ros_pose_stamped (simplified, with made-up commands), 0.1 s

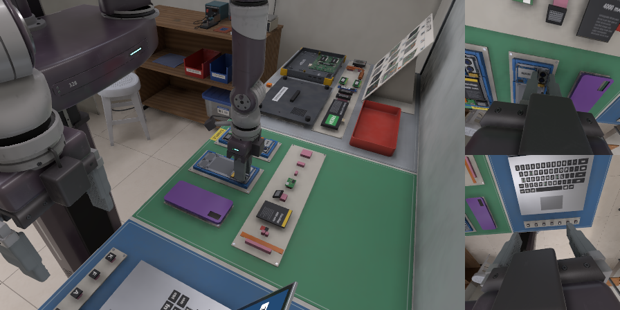R 299 -286 1066, 0 0 -100, 0 -100 0, 94. L 378 127 841, -1 -1 -100, -11 -99 1, 21. Base. Camera 550 -417 1362, -27 73 -63, 93 37 2
right_pose: {position: {x: 0.2991, y: -0.2859, z: 1.0657}, orientation: {x: -1.000, y: 0.000, z: 0.001, w: 0.001}}
right_gripper: {position: 0.0940}
left_pose: {position: {x: 0.3784, y: 0.1273, z: 0.8405}, orientation: {x: 0.999, y: -0.053, z: -0.002, w: 0.004}}
left_gripper: {position: 0.0214}
base: {forward: 0.0000, left: 0.0000, turn_left: 0.000}

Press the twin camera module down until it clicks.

right_pose: {position: {x: 0.2993, y: -0.2859, z: 1.0656}, orientation: {x: -1.000, y: 0.000, z: 0.001, w: 0.001}}
left_pose: {position: {x: 0.3779, y: 0.1274, z: 0.8398}, orientation: {x: 0.999, y: -0.053, z: -0.003, w: 0.003}}
left_gripper: {position: 0.0004}
base: {forward: 0.0001, left: -0.0001, turn_left: 0.000}
